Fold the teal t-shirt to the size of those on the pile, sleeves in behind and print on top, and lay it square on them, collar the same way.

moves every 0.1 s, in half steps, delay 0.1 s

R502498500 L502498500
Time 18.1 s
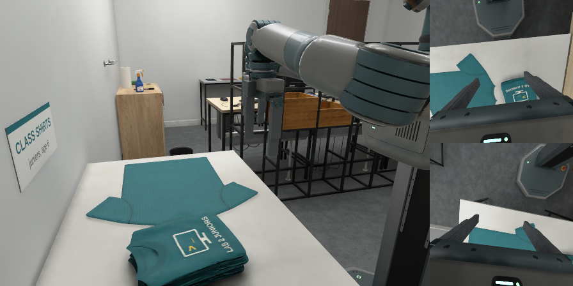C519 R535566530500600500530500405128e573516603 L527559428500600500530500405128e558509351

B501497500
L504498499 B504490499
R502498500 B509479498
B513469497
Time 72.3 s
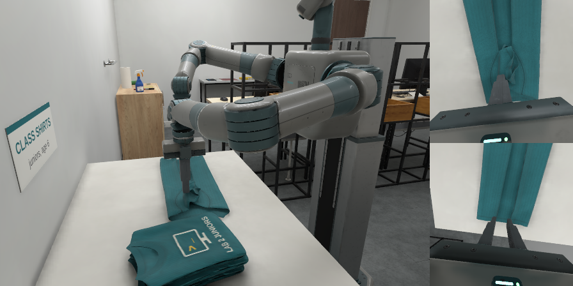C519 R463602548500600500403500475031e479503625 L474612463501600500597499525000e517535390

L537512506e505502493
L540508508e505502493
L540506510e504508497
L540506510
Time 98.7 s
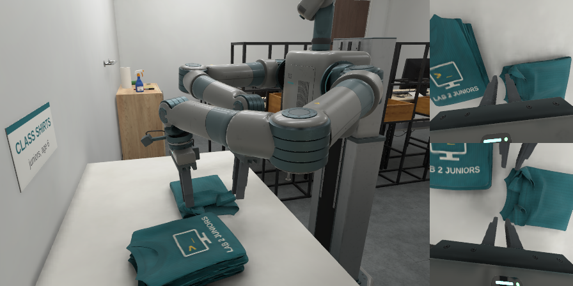C519 R514601443491600498469500595022e478522517 L479601432509600503469500595022e535534372

hold
hold
hold
hold
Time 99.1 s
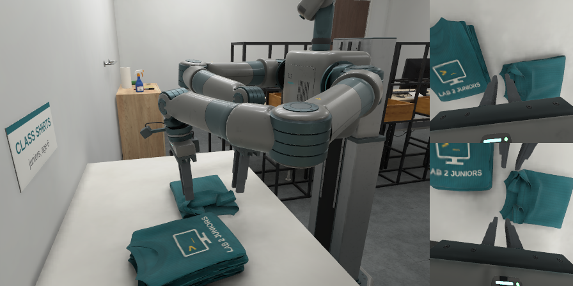C519 R514599443491600498469499595022e478521517 L479598432509600503470500595022e535533372

R498498514498500500497 L500500514500500500497
R492498528498500502494 L498502527500500498500
R486498541499500504500 L496504539499500496495
R483500547499500504495 L493508546501500494490
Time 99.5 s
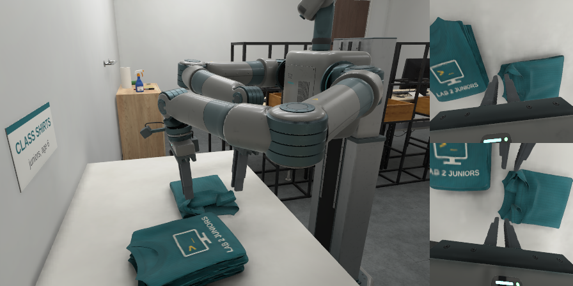C519 R513599446490599497469500595016e477520521 L478599435510599503470500595014e532533374

R479504552499500504500 L493514550501500494500
R478508554499500504500 L494522552503500493500
R478514558499500506500 L494528552503500493500
R478520558499500506496 L493532550501500494492
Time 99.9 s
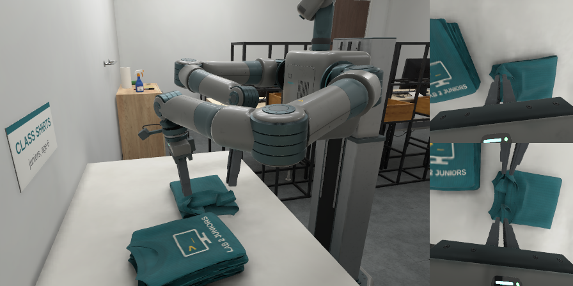C519 R509600456487599496469500595011e472520529 L477603444514599505470500595008e526536380

R480526556499500506500 L494532543501498496500
R479528552499500504495 L495530537501500496500
R483526545499500504500 L497536523
R486524539 L501538508
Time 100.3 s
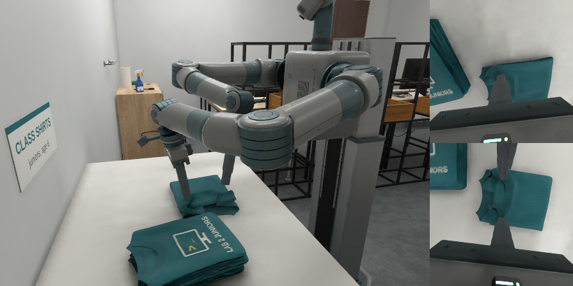C519 R505605465484599495469500595000e469523537 L475609450517598506469500595000e522540385

R491524524 L506532489
R498526512500500502500 L510520474
R501524504 L513512464
R502522502 L514506459
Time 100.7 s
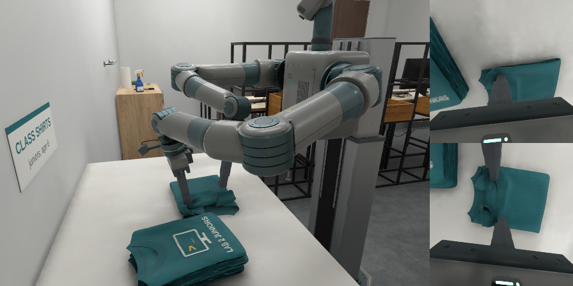C519 R503610468483598495469500595000e468526539 L477614447517598506469500595000e525543383

R502520502e500512500 L514506461
R502518500e501508496 L513506466
R502514500 L511510476e516502485
R502510498 L507514483
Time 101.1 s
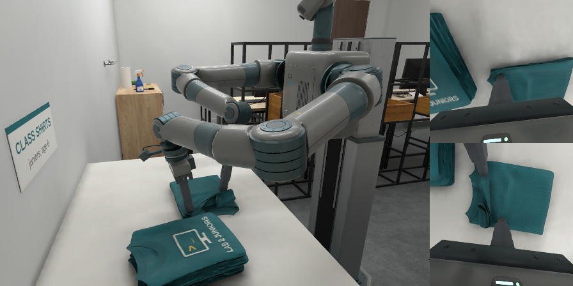C519 R504614467483598495469500595000e469527539 L479615440517598506470500595000e529543379

R505504491
R509504482
R512502470
R513500464
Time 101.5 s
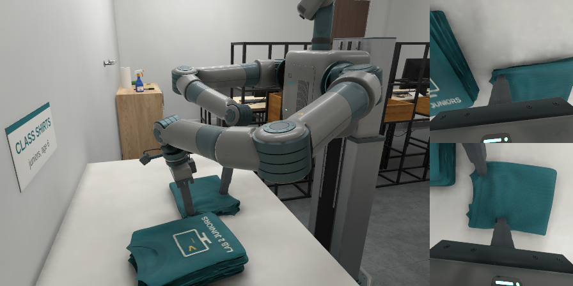C519 R505615464483598495469500595000e470528535 L479617439517598506470500595000e530543378

R512500462
R513500464
R513500464
R514498461
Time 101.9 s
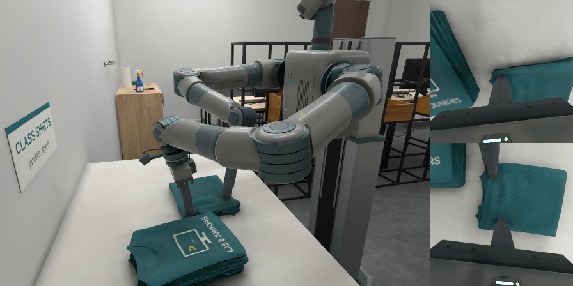C519 R507615457483598495469499595000e472529529 L479617439517598506470500595000e530543378

R514498461
R514500461
R512500462
R515500463
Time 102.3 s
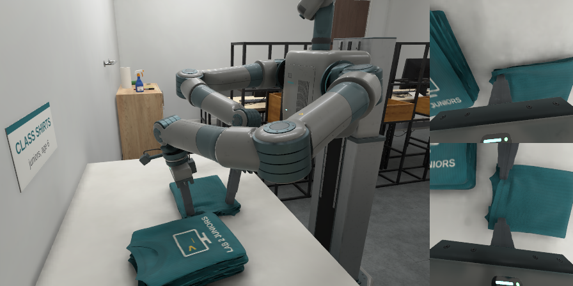C519 R509615450483598495469499595000e476530522 L479617439517598506470500595000e530543378

R513498466
R512498470
R507498481
hold
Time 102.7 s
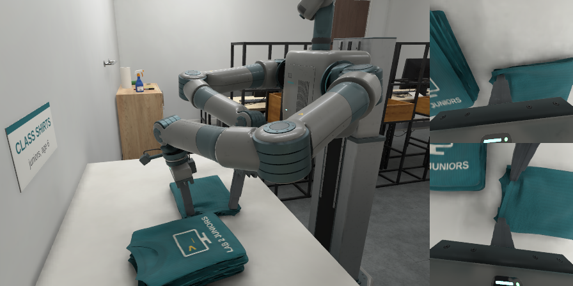C519 R511615444483598495469499595000e478531517 L479617439517598506470500595000e530543378

hold
hold
R502484500 L502484502
R502470498500500500510 L500468502500500500510
R499458508498500498506 L498456510498500500506
